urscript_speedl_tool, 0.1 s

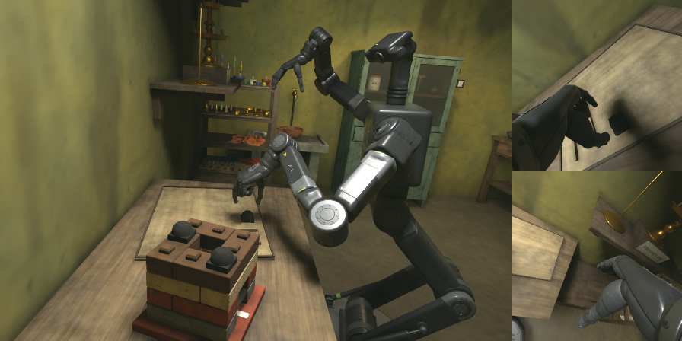R 139 84 1379, 0 100 0, -97 0 23, 96, tips 15 -12 123, 21 106 124, 4 106 125, -13 107 122, -28 104 102. L 5 433 1007, 0 100 1, 100 0 9, 38, tips 15 -10 125, 15 -83 125, 6 -43 74, -10 -40 66, -22 -39 60. Base. Camera 1324, 2 31 95, 100 -8 0

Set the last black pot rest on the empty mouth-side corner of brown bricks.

speedl(in_tool([0.000, 0.000, 0.000, 0.00, 0.00, 0.00]), a=5) # right
rq_move(0) # right
set_thumb([0.000, 0.000, 0.000]) # right
set_index([0.000, 0.000, 0.000]) # right
set_middle([0.000, 0.000, 0.000]) # right
set_ring([0.000, 0.000, 0.000]) # right
set_little([0.000, 0.000, 0.000]) # right
speedl(in_tool([0.036, 0.021, 0.046, 0.00, 0.00, 0.00]), a=5) # left
rq_move(155) # left
set_thumb([0.000, 0.000, 0.000]) # left
set_index([0.000, 0.000, 0.000]) # left
set_middle([0.000, 0.000, 0.000]) # left
set_ring([0.000, 0.000, 0.000]) # left
set_little([0.000, 0.000, 0.000]) # left
set_base([0.000, 0.000, 0.00])
